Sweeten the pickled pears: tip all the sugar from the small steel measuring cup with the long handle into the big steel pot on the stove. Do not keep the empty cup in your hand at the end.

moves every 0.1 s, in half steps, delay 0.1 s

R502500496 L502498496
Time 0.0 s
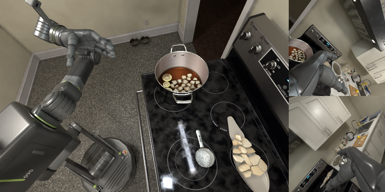C561 R409579200583516553555495416096t515488623i521606624m504606625r487607622l472604602e322618142 L453573324541505409409491459096t515512623i521394624m504394625r487393622l472396602e408639392

L511508492502502501500
L527520486508504502500
L543534479513504502500
L559546470517506502500
L572556466521508503500
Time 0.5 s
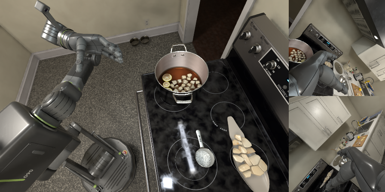C561 R409579200583517553554495416096t515488623i521606624m504606625r487607622l472604602e321619142 L459579321538511408408493461096t515512623i521394624m504394625r487393622l472396602e408640392

L580562463525510503500
L583564462527510504500e518488500
L585564461527510504500e530478497
L587562462527510504500e537476498
L587562462529510505500
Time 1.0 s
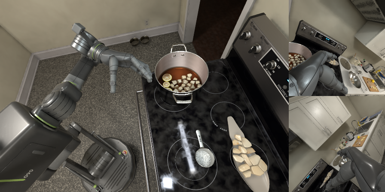C561 R409579200583517553554495416096t515488623i521606624m504606625r487607622l472604602e321619142 L480596311528533410405498469096t515512623i521394624m504394625r487393622l472396602e412638392

L585564461530510503500
L585564461530512503500
L585564461529512505500
L585564461529510505500
L584568458530510503500
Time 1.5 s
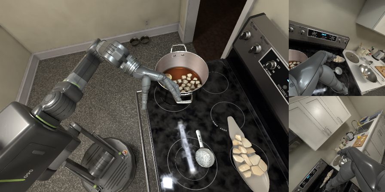C561 R409579200583517553554495416096t515488623i521606624m504606625r487607622l472604602e321618142 L502614302517556419402501480096t515512623i521394624m504394625r487393622l472396602e425629389

L584568458530510503500
L582568459528510502500
L580568458527510504500
L578570458527510504500
L574574458527510504500
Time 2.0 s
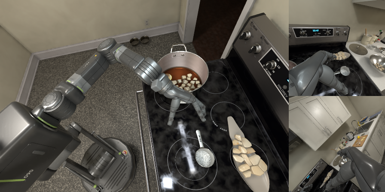C561 R409579200583517553554495416096t515488623i521606624m504606625r487607622l472604602e321618142 L523634292507575435400501491096t515512623i521394624m504394625r487393622l472396602e444623380

L569578458525508503500
L565580458521508501500
L556580458518506500500
L544578464513504500500e540506455
L529570467509502500500e528502465
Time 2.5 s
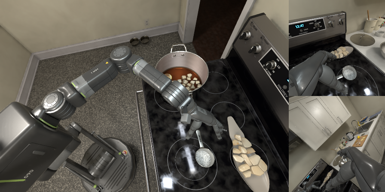C561 R409579200583517553554495416096t515488623i521606624m504606625r487607622l472604602e321618142 L540656282500587451400500500096t515512623i521394624m504394625r487393622l472396602e460624365

L516554476
L505534485
L501514494500500500500
hold
hold
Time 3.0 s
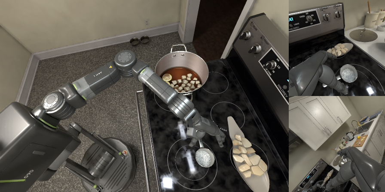C561 R409579200583517553555495416096t515488623i521606624m504606625r487607622l472604602e321618142 L543667278500588453400500500096t515512623i521394624m504394625r487393622l472396602e464625359

hold
L498498499
L498496499
hold
L496494498
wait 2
L499500497
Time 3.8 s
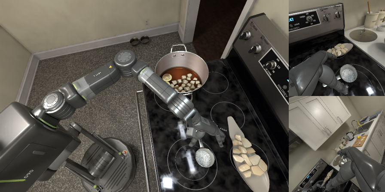C561 R409579200583517553555495416096t515488623i521606624m504606625r487607622l472604602e321618142 L543666278500588453400500500096t515512623i521394624m504394625r487393622l472396602e464625359

L500514491
L501528485
L500544478
R498498499 L500552473
L499554471
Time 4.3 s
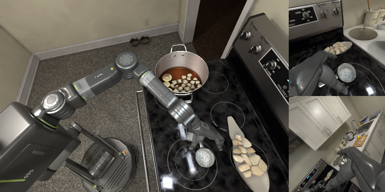C561 R409579200583517553554495416096t515488623i521606624m504606625r487607622l472604602e321618142 L543673274499588453400500500096t515512623i521394624m504394625r487393622l472396602e466626357

L500548473
L499542475
L499534479
L499526484
L499522488
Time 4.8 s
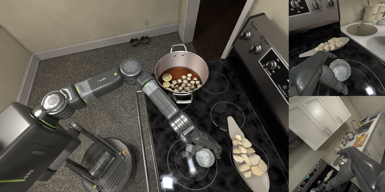C561 R409579200583517553555495416096t515488623i521606624m504606625r487607622l472604602e321618142 L543685268500588453400500500096t515512623i521394624m504394625r487393622l472396602e469630352

hold
L499502497
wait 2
Lt500498501i500502501m500503500r500503500l500502501
Lt500492501i500508501m500508500r500509500l500506503
Lt500489501i500511501m500512500r500512500l500508504
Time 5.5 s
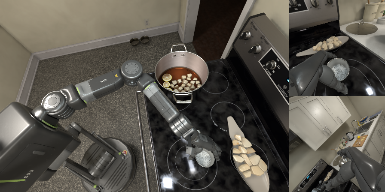C561 R409579200583517553555495416096t515488623i521606624m504606625r487607622l472604602e321618142 L543688267500588453400500500096t515511623i521396625m504396625r488395622l472397603e469631350

Lt500488500i500513500m500512500r500512500
Lt500488500i500511500m500512500r500512500l501505502
Lt500497500i500501500m500501500r500506500l501506503
Lt500491501i500503501m500501500r500504500l500507503
Lt501483501i500508501m500502500l500505502
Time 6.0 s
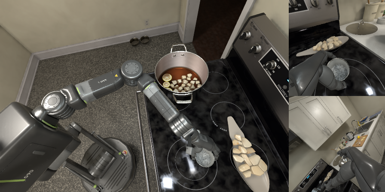C561 R409579200583517553555495416096t515488623i521606624m504606625r487607622l472604602e321618142 L543688267500588453400500500074t515497624i521409625m504409625r488412622l473407608e469631350

L497494501t501478499i500512500m500505499
L497480501t501481499m500506500
L499462502t501480499i499514500m500507500r500501500l500500499
L497440505
L497422512r500501500
